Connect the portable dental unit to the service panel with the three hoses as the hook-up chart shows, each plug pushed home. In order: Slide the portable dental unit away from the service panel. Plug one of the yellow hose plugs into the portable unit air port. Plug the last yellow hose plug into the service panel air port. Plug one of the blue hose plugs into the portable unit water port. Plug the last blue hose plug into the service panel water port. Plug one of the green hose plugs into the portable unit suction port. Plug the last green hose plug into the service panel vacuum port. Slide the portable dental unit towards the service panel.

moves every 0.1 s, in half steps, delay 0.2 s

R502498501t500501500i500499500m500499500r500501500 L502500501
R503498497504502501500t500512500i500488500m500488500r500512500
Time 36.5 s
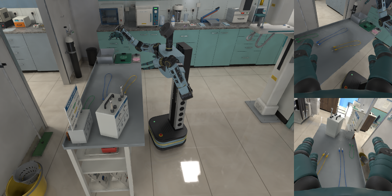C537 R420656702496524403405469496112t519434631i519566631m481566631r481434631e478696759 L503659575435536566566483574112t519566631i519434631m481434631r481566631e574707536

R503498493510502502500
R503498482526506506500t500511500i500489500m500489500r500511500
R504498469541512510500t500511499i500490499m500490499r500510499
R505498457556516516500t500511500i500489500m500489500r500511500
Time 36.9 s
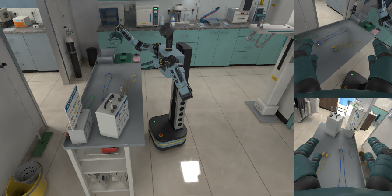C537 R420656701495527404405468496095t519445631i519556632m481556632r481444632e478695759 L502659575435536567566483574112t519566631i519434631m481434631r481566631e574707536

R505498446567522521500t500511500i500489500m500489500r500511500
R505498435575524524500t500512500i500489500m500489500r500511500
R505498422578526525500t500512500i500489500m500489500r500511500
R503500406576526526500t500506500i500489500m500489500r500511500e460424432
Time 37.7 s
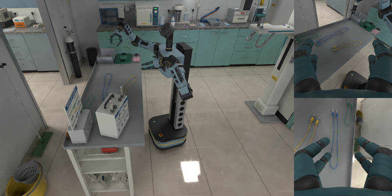C537 R420658679464580451413453487051t519467631i519534631m481534631r481466631e468676746 L502659575435536566566483574112t519566631i519434631m481434631r481566631e574706536

R499506437523508513500t500504499i500494499m500494499r500506499
R501504466t500497501i500503501m500503501r500497501
R502502486505502504500
hold
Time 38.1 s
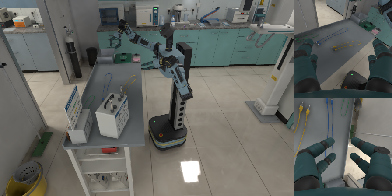C537 R419659665453583471417447483032t519475630i519524630m481524630r481476630e466665735 L503659575435536567566483574112t519566631i519434631m481434631r481566631e574706536

R502500501
Ri500501500m500501500r500499500
hold
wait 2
R503498503
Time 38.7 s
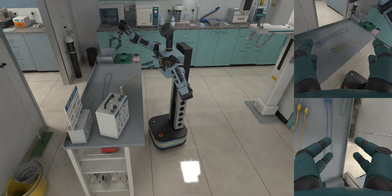C537 R419660663452583472417447483045t519470631i519531631m481531631r481469631e465664733 L503659575435536567566483574112t519566631i519434631m481434631r481566631e574706536

R502498505
hold
hold
R503500503
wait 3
B500503499
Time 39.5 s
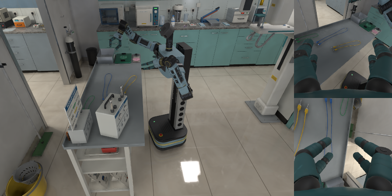C537 R419660663452583472417447483045t519470631i519531631m481531631r481469631e465664733 L503659575435536567566483574112t519566631i519434631m481434631r481566631e574706536

B500507497
B500513495
B500518493
B500523492
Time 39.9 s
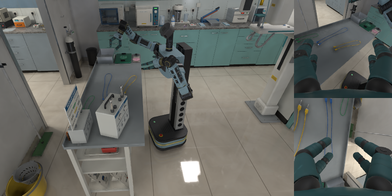C537 R420660663452583472417447484045t519470631i519531631m481531631r481469631e466664732 L502659574435536567566483573112t519566631i519434631m481434631r481566631e574706534

B500527490
B500532488
B500536486
B500541485
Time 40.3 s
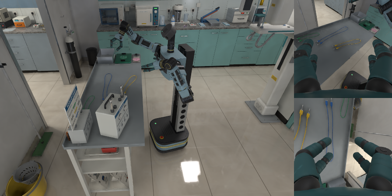C537 R423660657451583474417447486045t519470631i519531631m481531631r481469631e470664726 L503659565437536569568483571112t519566631i519434631m481434631r481566631e573706525

B500545483
B500548481
B500552480
B500555480
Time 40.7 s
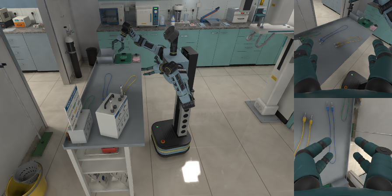C537 R429660644450583476416447491045t519470631i519531631m481531631r481469631e481664710 L504659549441536572572483568112t519566631i519434631m481434631r481566631e571706503

B501558478
B501560477
B501563476
B500565476
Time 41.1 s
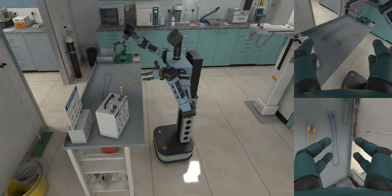C537 R434660629448583480416447496045t519470631i519531631m481531631r481469631e491664691 L503659529446536576576483563112t519566631i519434631m481434631r481566631e568706479

B500566475
B500567475
B501568474
B501569474
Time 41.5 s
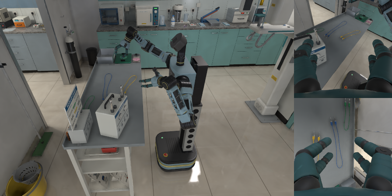C537 R440660614447583483415447501045t519470631i519531631m481531631r481469631e498664675 L502659509451536579580483558112t519566631i519434631m481434631r481566631e564706459

B501569474
L502500501 B501568474
B501567474
B501566475
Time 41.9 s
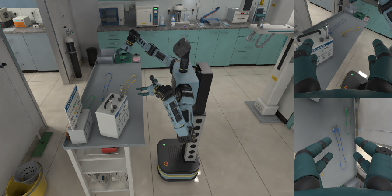C537 R444660595446583487416447508045t519470631i519531631m481531631r481469631e507664651 L498659486457536583584483551112t519566631i519434631m481434631r481566631e556706431

B501565476
B500563476
B500561477
B500558478
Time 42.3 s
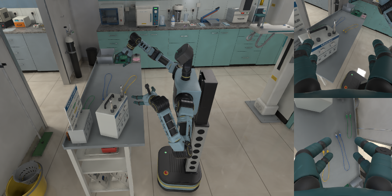C537 R447660574445583492417447515045t519470631i519531631m481531631r481469631e516664622 L492659461464536586588483544112t519566631i519434631m481434631r481566631e544706399

B501555479
B501552480
B500549482
B500545483
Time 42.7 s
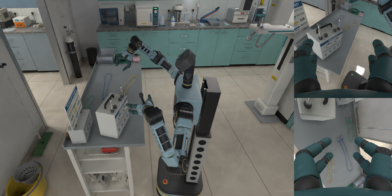C537 R449660561445583495418447520045t519470631i519531631m481531631r481469631e519664607 L487659445469536588591483539112t519566631i519434631m481434631r481566631e536706382

B500541485
B500536486
B500532488
B500528489
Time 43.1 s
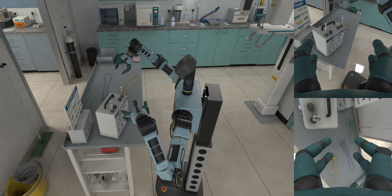C537 R449660548445583498419447524045t519470631i519531631m481531631r481469631e522664590 L482659431473536589592483535112t519566631i519434631m481434631r481566631e527706365

B500523491
B500518493
B500513496
B500508497
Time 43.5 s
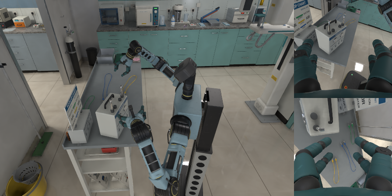C537 R449660541445583499420447526045t519470631i519531631m481531631r481469631e523664580 L478659423476536590593483532112t519566631i519434631m481434631r481566631e521706355

hold
hold
hold
hold
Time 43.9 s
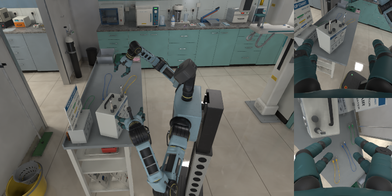C537 R449660539445583500420447527045t519470631i519531631m481531631r481469631e524664577 L477659421477536590594483531112t519566631i519434631m481434631r481566631e519706351

hold
R496502488 L499510502497498501500t500493500i500507500m500507500r500493500
R490508477499500497500 L495524507493496501500t500488500i500512500m500512500r500488500
R476518454499502493500 L483550517484494502500t500488500i500512500m500512500r500488500
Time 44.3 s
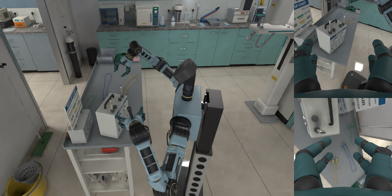C537 R449660539445583500420447527045t519470631i519531631m481531631r481469631e523664577 L477659421476536590594483531112t519564631i519435631m481435631r481565631e519707352

R462530429499502491500 L471574523477492504500t500489500i500511500m500511500r500489500
R449542408499502487500 L459602533471488503500t500489500i500511500m500511500r500489500
R443558400500502483500 L450620538469486503500t500489500i500511500m500511500r500489500
R445578411503502477500 L445632545470486501500t500489500i500511500m500511500r500489500
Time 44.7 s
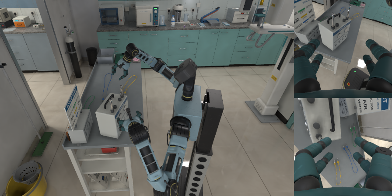C537 R443664529449586500417451528045t519470631i519531631m481531631r481469631e517663569 L472670424472545585592488537083t519549631i519449631m481449631r481551631e520709352

R452594431507502473500 L444634549475486498500t500489500i500511500m500511500r500489500e519504495
R460604454508500469500 L442636552482486497500t500489500i500511500m500511500r500489500
R471600471510500470500 L442636554487484495500t500488500i500511500m500511500r500489500
R481580484508500475500 L441634556492484493500t500488500i500512500m500512500r500488500
